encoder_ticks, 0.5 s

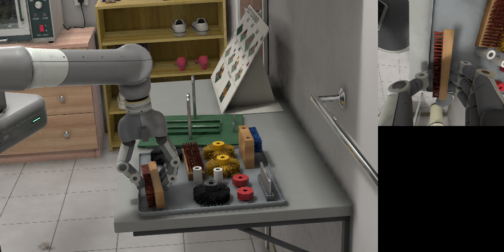R joints 59 74 86 125 -107 87 9, 506 49 58, 7 5 -100, 85 51 9, 33, tips 0 -29 175, 30 27 178, 0 27 178, -30 27 178. Torso joints 720. Camera 1124 -1166 690, -37 86 -35, 93 37 -5
2717,2895,3030,3475,825,3043,2151,33,0,-29,175,30,27,178,0,27,178,-30,27,178,720

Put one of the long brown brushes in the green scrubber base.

2543,2840,2933,3265,950,3235,1994,18,0,-12,170,30,18,175,0,17,175,-30,18,175,720
